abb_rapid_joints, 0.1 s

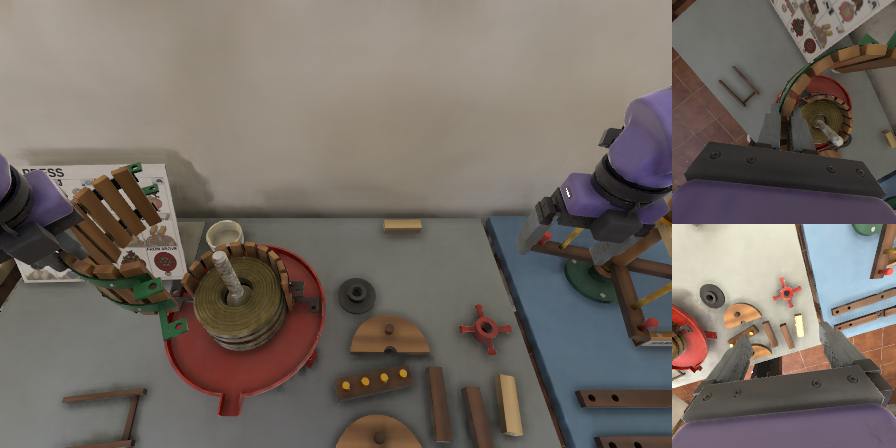R joints 147 80 51 124 64 123 9, 389 -328 363, 0 0 -100, -17 -99 0, 94. L joints 151 89 60 137 40 145 34, 351 349 405, 18 19 -96, 71 -71 0, 15. Torso joints 795. Base. Head 0 52. Camera 126 1 754, 62 0 -79, 0 -100 0
T_ROB_R: MoveAbsJ [146.9,80.4,50.5,124.4,63.5,123.0,9.5], vmax, fine, tool0;
T_ROB_R: g_MoveTo 94.0;
T_ROB_L: MoveAbsJ [150.6,88.9,60.2,136.6,40.2,144.6,33.5], vmax, fine, tool0;
T_ROB_L: g_MoveTo 15.2;
Set_torso [795.4];
Set_base [0.0,0.0,0.0];
Set_head [0.1,51.9];

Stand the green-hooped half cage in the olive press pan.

T_ROB_R: MoveAbsJ [146.9,80.5,50.5,124.4,63.5,123.1,9.3], vmax, fine, tool0;
T_ROB_L: MoveAbsJ [142.8,76.5,69.5,139.9,54.7,139.6,66.4], vmax, fine, tool0;
T_ROB_L: g_MoveTo 0.0;
Set_head [0.1,51.8];
